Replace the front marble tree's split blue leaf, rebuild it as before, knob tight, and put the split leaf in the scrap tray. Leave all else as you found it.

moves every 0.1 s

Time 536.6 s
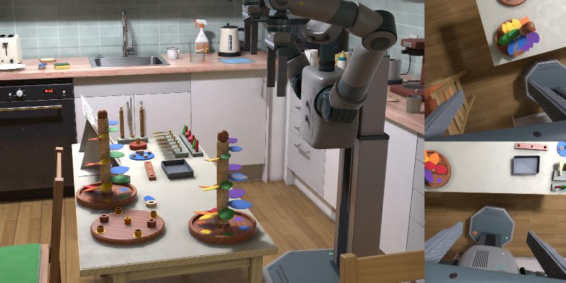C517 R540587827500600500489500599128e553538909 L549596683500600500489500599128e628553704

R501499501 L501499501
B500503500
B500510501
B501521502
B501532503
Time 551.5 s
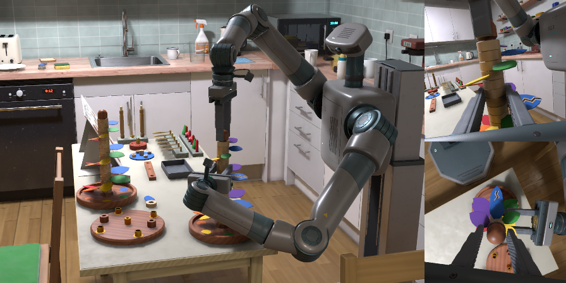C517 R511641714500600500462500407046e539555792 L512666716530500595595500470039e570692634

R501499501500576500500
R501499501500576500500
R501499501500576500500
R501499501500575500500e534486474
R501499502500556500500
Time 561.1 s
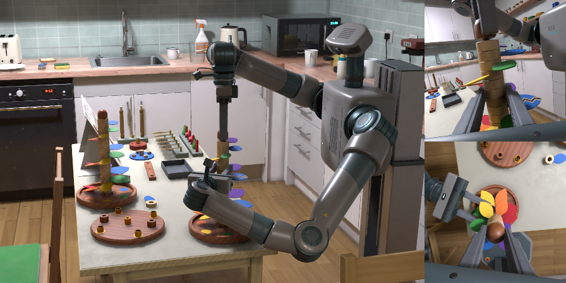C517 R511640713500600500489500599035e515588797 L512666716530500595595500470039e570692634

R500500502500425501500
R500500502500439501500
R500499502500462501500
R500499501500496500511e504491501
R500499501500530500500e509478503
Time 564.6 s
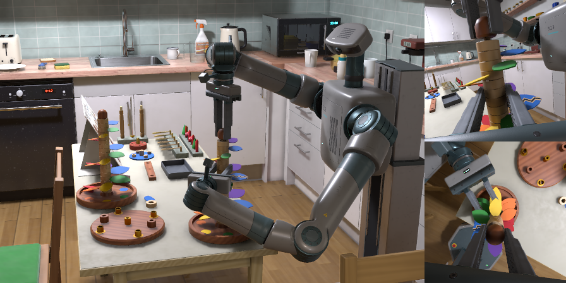C517 R511640713500600500435500576035e514589797 L512666716530500595595500470039e570692634

R501493502
hold
hold
R502498502
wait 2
R501492502500500500500
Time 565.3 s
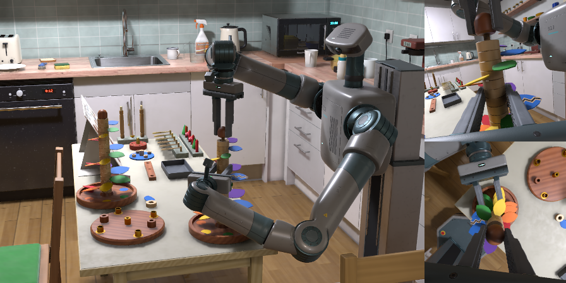C517 R511638713500600500422500563035e514590796 L512666716530500595595500470039e570692634

R501485502
R498473504500501500500e511476500
R494464507500504500500e515469502
R484463516500508500500e513471511
R473470526499513500500e505484517 L501498501
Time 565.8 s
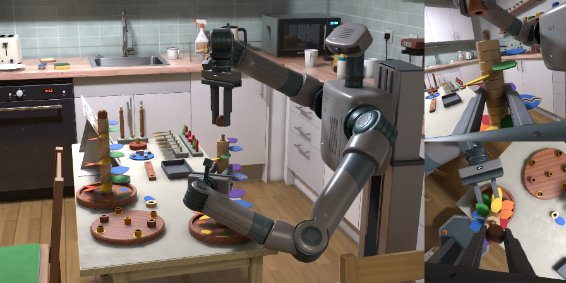C517 R509628715500600500424500566035e518581797 L512666716530500595595500470039e570692634

R461488538500517500500 L501493502
R454505544500519500500 L501485502
R453524545500519501500 L501472502
R456538542500518501500 L501463502
R462550538500517501500 L501457502
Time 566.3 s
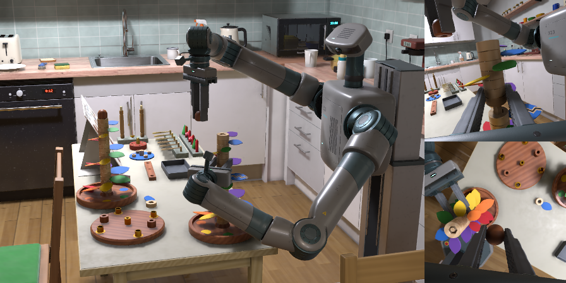C517 R491631731500600499444501583035e515584811 L512659716530500595595500470039e569690633

R467557534500516500500 L501456502e487481497
R471562529500516500500 L501456501e486480497
R475566525500515500500 L501456501e486479497
R480569521500515500500 L502456501e486480498
R483570518500514500500 L501456501e485479499
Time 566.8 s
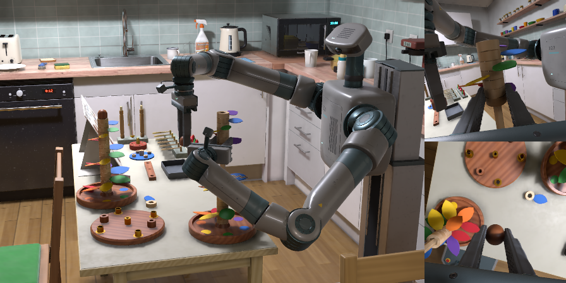C517 R478658743500600500464500593035e509599823 L512641716530500595595500470039e563681631

R486572515500514501500 L500460502e486480500
R488572512500514501500 L496465501501499500500
R492574510500513501500 L484472500501496500500
R494574508500513500500 L469479500501492500500
R496573506500513500500 L455485499500488500500
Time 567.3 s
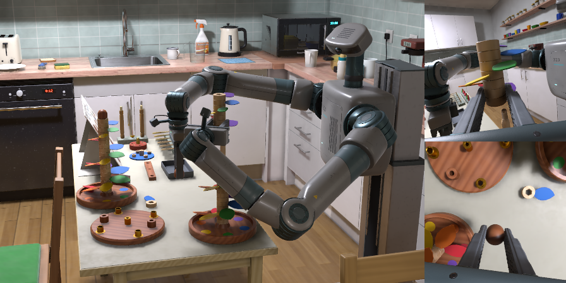C517 R473689748500600500484500599035e505616827 L507627716526500596596500474039e558674632

R497571504500512500500 L448489500500485500500
R499562503500510501500 L444493499500484500500e487486506
R500551502500507501500 L443496499500483500500e488487506
R500538501499505501500 L443497498500484500500e487487508
R501529500 L443497499500484500500e486488511
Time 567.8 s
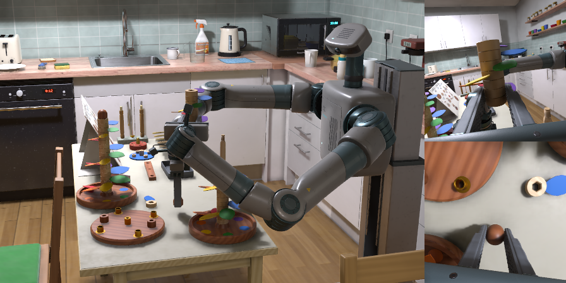C517 R472713749500600500497500600035e504630826 L486624715508499600600500492039e552668635

R501521501 L442498499500484500500e485488513
R501514500 L442500499500484500500e485489514
R501507501 L442500498500484501500e485489515
L442501498500484501500e484488516
L442501498499484500500
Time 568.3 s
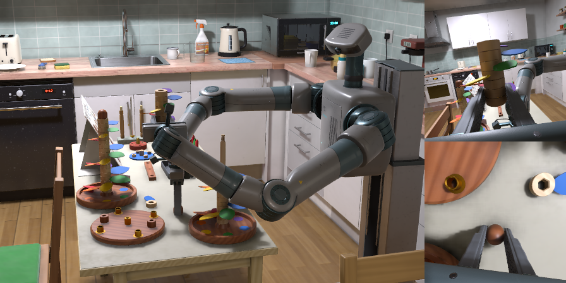C517 R472721749500600500499500600035e504634826 L459624714484499599599500516039e546663640

L443501499499484500500
L443502498499484500500
L443501498500484500500
L442502498500483500500
L442502498500483500500
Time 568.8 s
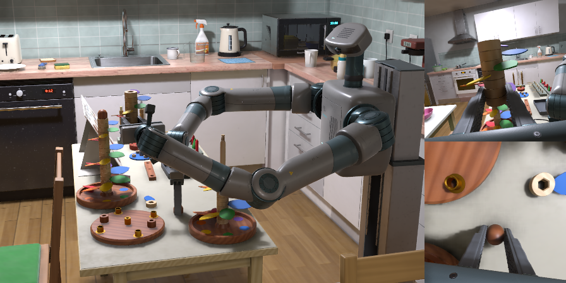C517 R472721749500600500499500600035e504634826 L434625713462499593593500538039e539657648

L444503498500482500500e483485523
L447502498500482501500e486486521
L459502498500484500500
L472500499500487500500
L486500499500491500500
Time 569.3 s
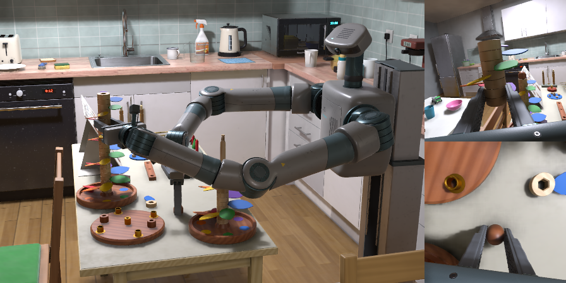C517 R472721749500600500499500600035e504634826 L414626712442499582582500558039e534652655

L495499500
hold
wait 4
R500499500
R500500499 L503499500
hold
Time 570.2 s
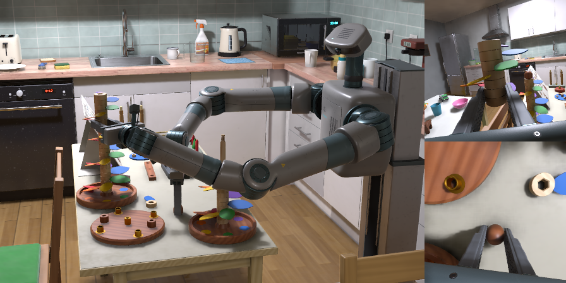C517 R472721749500600500499500600035e504634826 L412626712439499579579500561039e534653655

hold
hold
L501498501
hold
R501500500500500500523
hold
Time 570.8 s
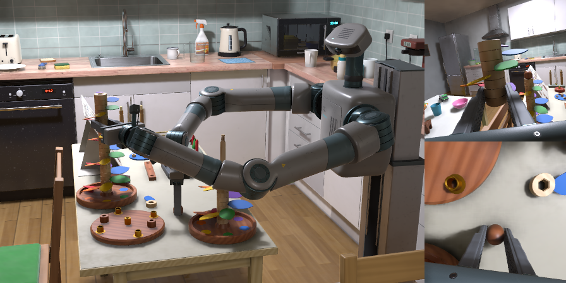C517 R472721749500600500499500600035e504634826 L412626712439499579579500561039e534653655

hold
hold
R501497500
R501491500
R500483500
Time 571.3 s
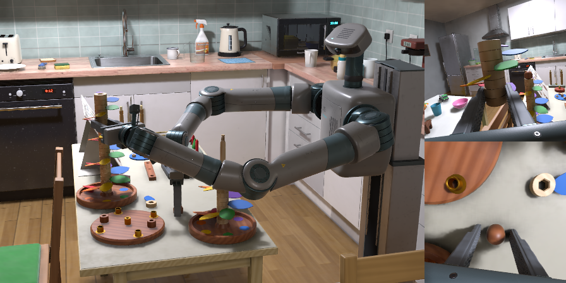C517 R472720749500600500498500600058e504634826 L412626712439499579579500561039e535653655

R500472500
R501464501
R507462507500502500500
R514463514500506501500
R524460521500519503500
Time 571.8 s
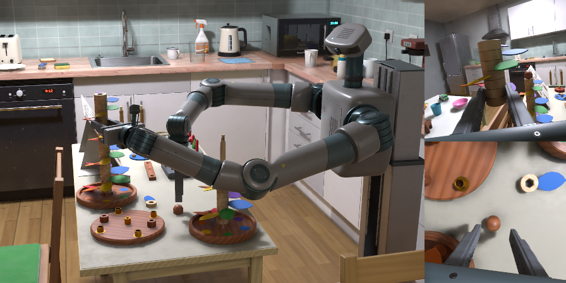C517 R473707750499600500501500600058e505626829 L412627711439499579579500561039e535653655

R533454524500532505500
R538451522500543507500
R540452518499549508500
R541454512498552508500
R543456506497553509500e508463504
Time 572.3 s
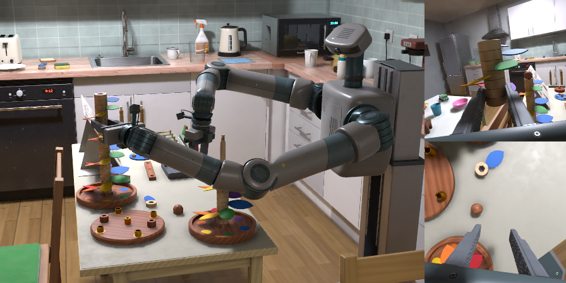C517 R489686759488599502562506579058e508612841 L412626712439499579579500561039e535653655

R544458501496553509500e508460495
R544460495494553510500
R544462490493553510500
R543464485492553510500
R542467479490552511500
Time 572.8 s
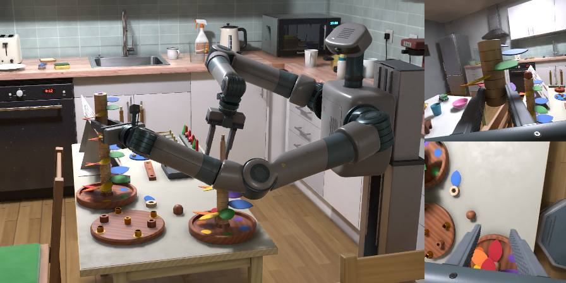C517 R507670756476597507597523512058e512595836 L412627712439499579579500561039e534653655

R540470475489552512500e512456456
R537474469487552512500e517452450
R534476465486553513500
R529480459484554514500
R524483452481556515500
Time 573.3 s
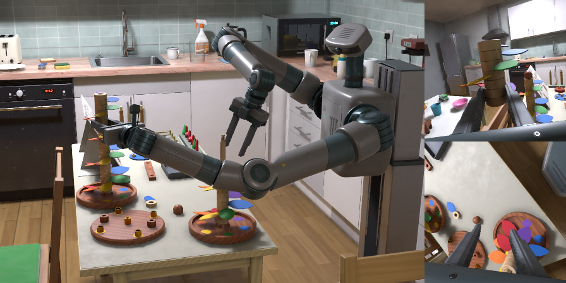C517 R521660741464593511570535438058e519576814 L412626712439499579579500561039e534653655

R515488446478558517500
R506494442476559518500e527481428
R494499443475557518500
R484504447475553518500
R480506458478543515500
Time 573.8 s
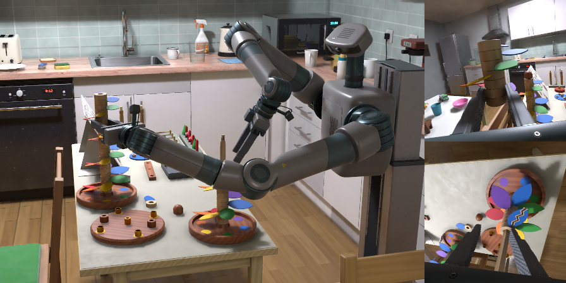C517 R521659717452586516492514401058e530568785 L412626711439499579579500561039e534653655

R481506471483531512500
R487503484489519508500
L502498502
R498499499
hold
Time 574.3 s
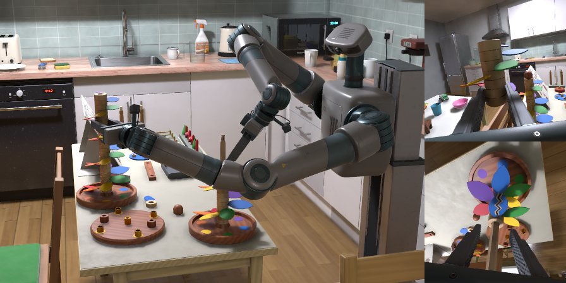C517 R516660711448584517469500405058e533570776 L412626711439499579579500561039e534653655

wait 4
R501499502
hold
hold
hold
R499503502
R496508503
R491515504
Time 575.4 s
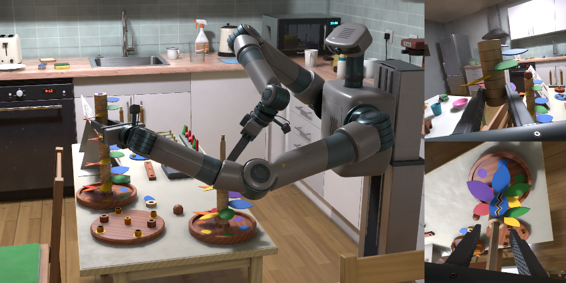C517 R516661712448584517470500405058e532570776 L412626711439499579579500561039e534653655

R487520505
R486523506
R487521506
R491516505
R494511503
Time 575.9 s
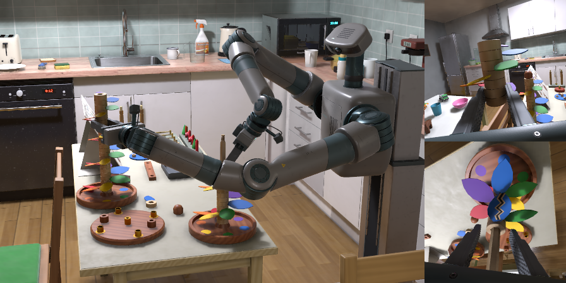C517 R510670714448584517470500405058e528576777 L412627711439499579579500561039e534653655

R497506502
hold
hold
hold
R501499501500500500470
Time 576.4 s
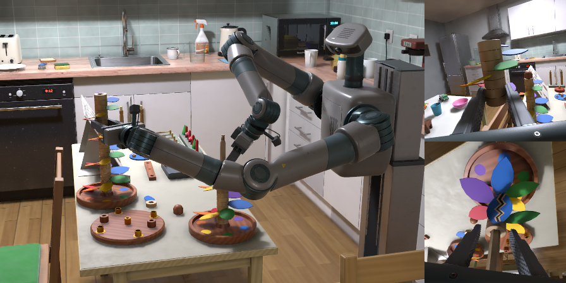C517 R509672714448584517470500405058e527577777 L412627711439499579579500561039e535653655

hold
hold
hold
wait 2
R501492501
R501484501
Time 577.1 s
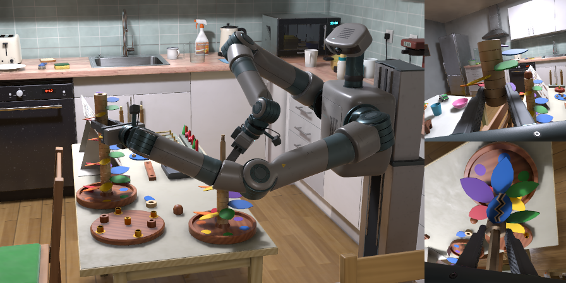C517 R509671714448584517470500405039e527577777 L412627711439499579579500561039e535653655

R501470501
R501459501
R501452501
R501449502
R501449502e513477512
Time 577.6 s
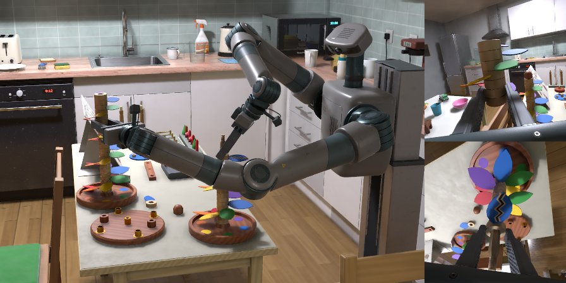C517 R509653714448584517470500405039e531569781 L412626711439499579579500561039e535653655

R501449502
R501449501
R501450502
R500456505
R499465511500501500500
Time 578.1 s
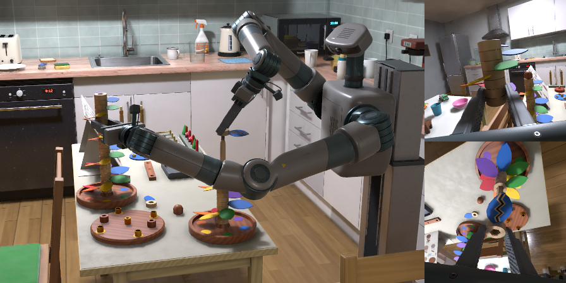C517 R509633714448584517470500405039e537560786 L412626711439499579579500561039e534653655

R493475525500503500500
R488484542500506500500
R482493560500509500500
R479500571500512500500
R478506577500513500500
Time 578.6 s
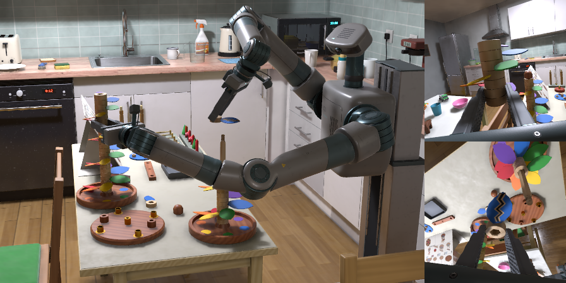C517 R503629735450584522460500409039e535557801 L412627711439499579579500561039e534653655

R478510577501513500500e490504557
R479513577501513500500
R479515576501513500500
R479517576500513500500
R478518576500512500500
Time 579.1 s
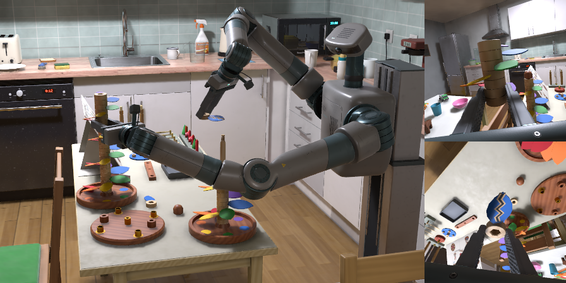C517 R493635767455584531443500418039e532559827 L412627711439499579579500561039e535653655

R479520575500512500500e497518556
R479522574501511500500e499519554
R479524573501511500500e500521552
R479525573501511500500
R479526572500512500500
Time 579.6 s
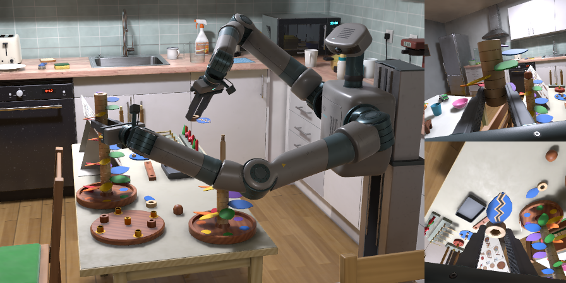C517 R483645798461584538431500428039e531567851 L412626712439499579579500561039e535653655

R480528572500512501500
R480530571500512501500e504529544
R481533570501512501500e505528540
R481534568501512500500
R481536566501511500500
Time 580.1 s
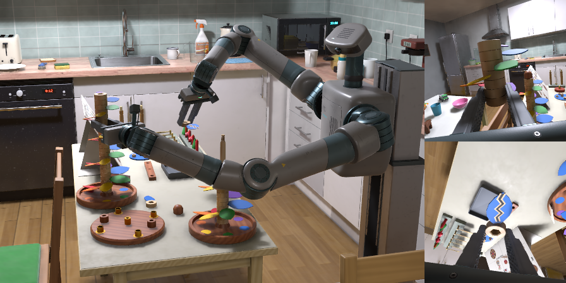C517 R475657825468584543420500440039e534579870 L412627712439499579579500561039e535653655

R481540565500511500500e501542535
R482543563500512501500e500546533
R483547561500512501500e499549529
R484550558501512501500e498550524
R486556552501512500500e496546516
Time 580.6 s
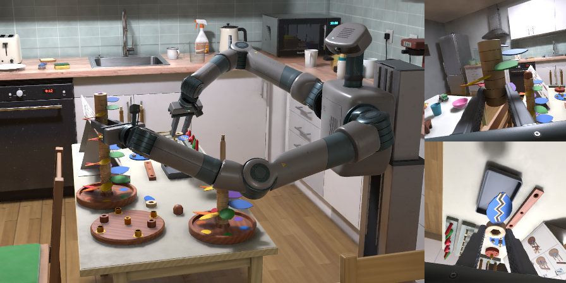C517 R466679854477584549410501457039e535598884 L412627712439499579579500561039e535653655

R488560546501512500500e493543509
R491561535500512501500e491543504
R493558525500511501500e489540499
R497546513500508501500e489533496
R499532506500505501500e490520493
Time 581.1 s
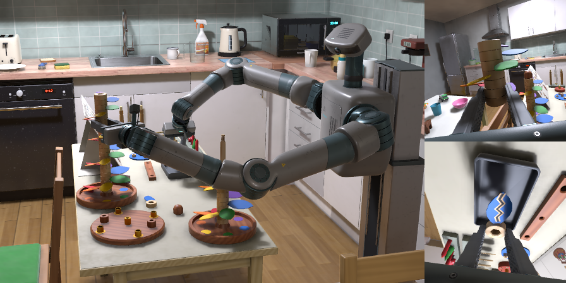C517 R463703867485584552404501471039e532615887 L412627712439500579579500561039e535653655

R500516500500503501500e493510494
hold
R501500499
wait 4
R501498498
hold
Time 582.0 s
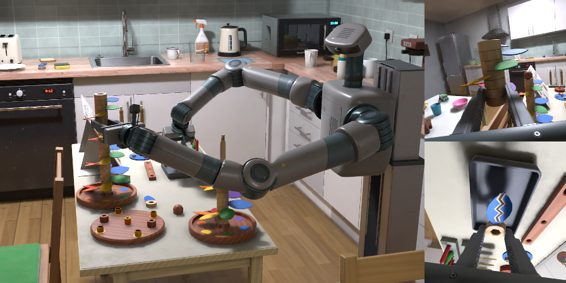C517 R463706867486584552404500473039e531617886 L412626712439499579579500561039e535653655

hold
R502498498
hold
R501498499
hold
R501500499
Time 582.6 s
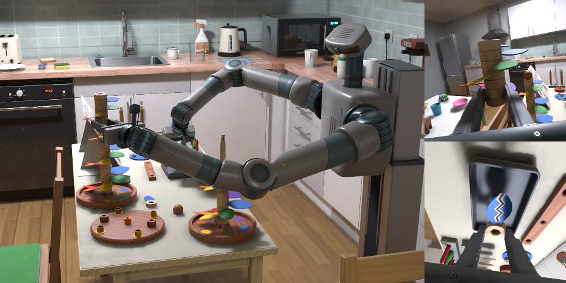C517 R463706867486584552404500473039e530617886 L412626712439499579579500561039e535653655

R503505499
R505511498
R505517498500501500500
R504521499
R502523499
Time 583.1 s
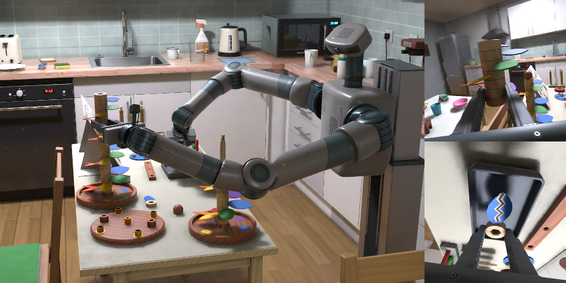C517 R464711866486584553403500474039e530620885 L412626712439499579579500561039e535653655

R501521499
R501515499
R501509499
R501504499
hold
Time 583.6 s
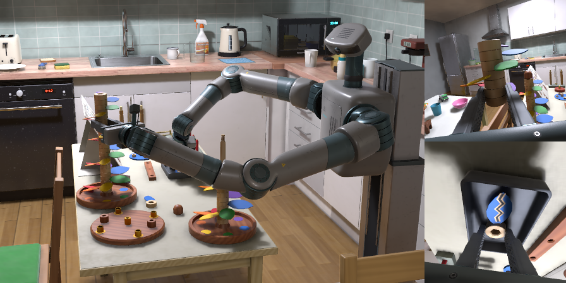C517 R464718866486584552403500474039e528623884 L412626712439499579579500561039e535653655

hold
hold
hold
R501499500500500500513
hold
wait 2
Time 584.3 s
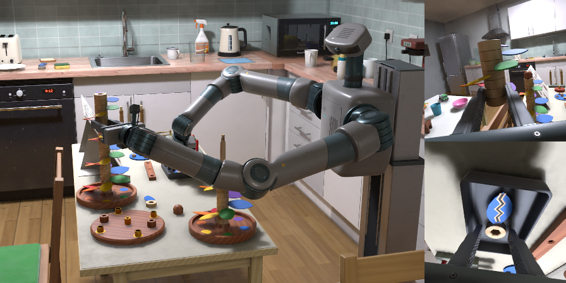C517 R464718866486584552403500474052e528624884 L412627712439499579579500561039e535653655

R502496498
R502491494
R503482489
R504473483e496486493
R505468478500497499506
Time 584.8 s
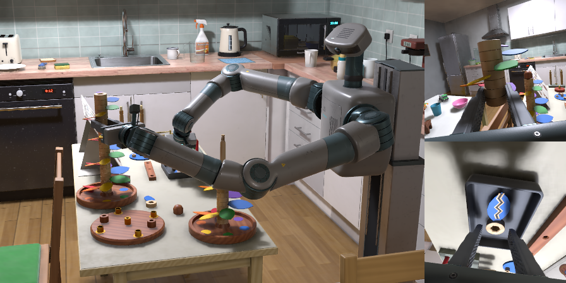C517 R464712862486584552403500474052e528621884 L412627712439499579579500561039e535653655

R505471471501492495500
R503477464503483489500
R501484452506469480500
R498487442508457473500
R497491434509450468500e469486445
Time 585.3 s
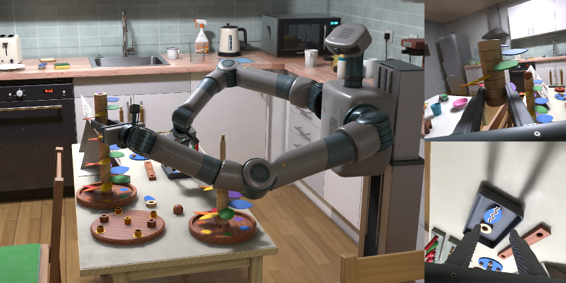C517 R465704844486584552423524441058e522615874 L412627712439499579579500561039e534653655

R495493431509447467500
R493495429509447466500
R492497429508447466500
R490498429508448467500
R489499429508448467500
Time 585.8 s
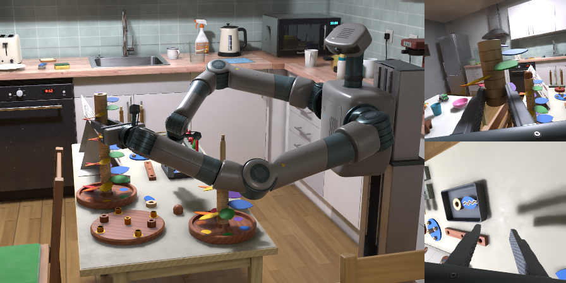C517 R461703814487584553504554416058e511612849 L412627712439499579579500561039e535653655

R487500429507448467500
R486501428507448467500
R485503429507448467500
R484503429508447468500
R484505432507448468500
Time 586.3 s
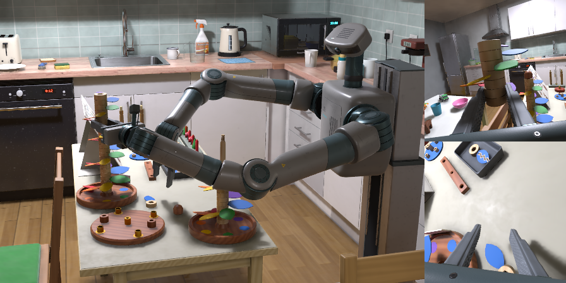C517 R455704787488584553575543449058e505616819 L412627712439499579579500561039e535653655

R484506435507449469500
R485507441506452470500
R486507450506458474500
R490506464504468480500
R493504478503478487500
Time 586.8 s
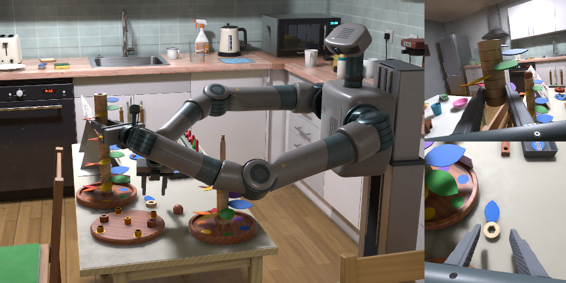C517 R449707763489584553599506512058e507625792 L412627711439499579579500561039e535653655

hold
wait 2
R501499501
hold
hold
R500503504500499500500
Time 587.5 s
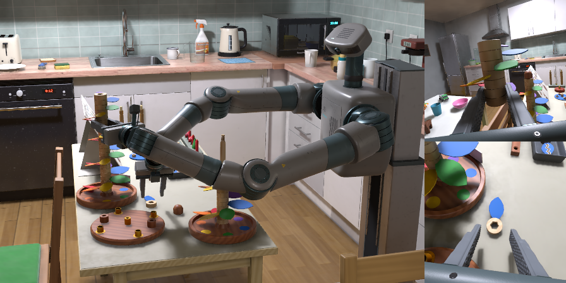C517 R448708760488584553598500522058e508627788 L412627711439499579579500561039e535653655

R499510509
R497519515
R496526519
R497525518
R498519515
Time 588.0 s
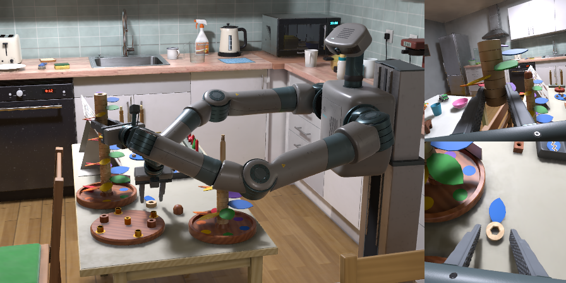C517 R446716765488584553597500522058e507631791 L412627711439499579579500561039e535653655

R499511509
R500505504
hold
hold
R502499501500499500469
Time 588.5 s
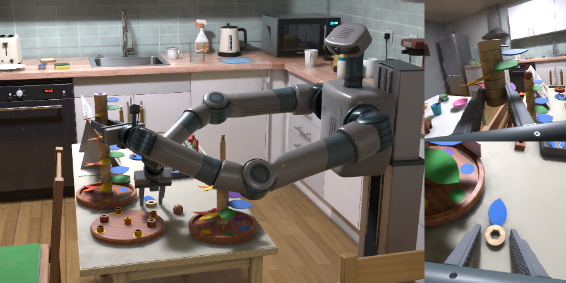C517 R445719767488584553597500522058e507633792 L412626711439499579579500561039e535653655

hold
hold
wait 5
R501499502
hold
hold
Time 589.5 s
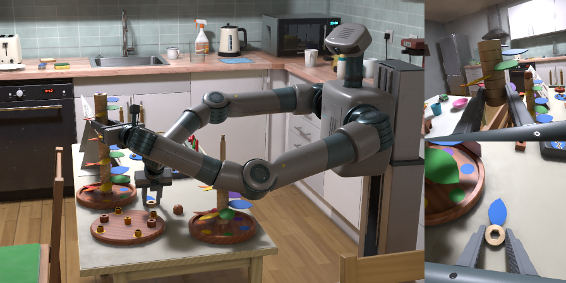C517 R446719768488584553597500523039e506633793 L412627711439499579579500561039e535653655

hold
R501493502
R502486502
R502477503
R504471505
R510464510500502500500
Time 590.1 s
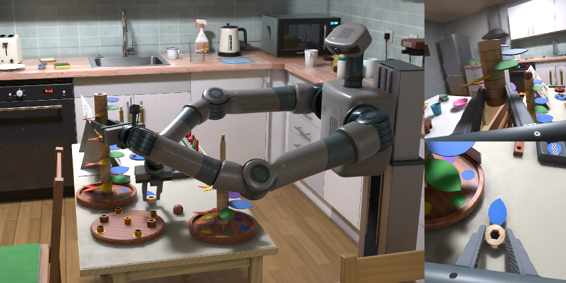C517 R446713768487584553597500523039e506628795 L412627711439499579579500561039e535653655

R516458516500504500500e498468521
R525449520500511500500
R532442522500517499500
R539438520500524499500
R543437517500527499500e506460516
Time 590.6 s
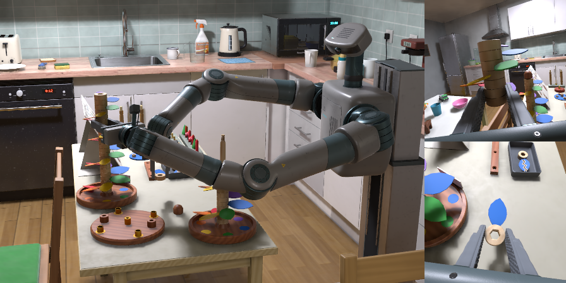C517 R456692775496584554600500507039e506612807 L412626711439499579579500561039e535653655

R546437512500530499500e509457511
R548437507500531499500e513452506
R551439500500531499500e514454503
R553441494500531499500e514459503
R554443488500532499500e513465503
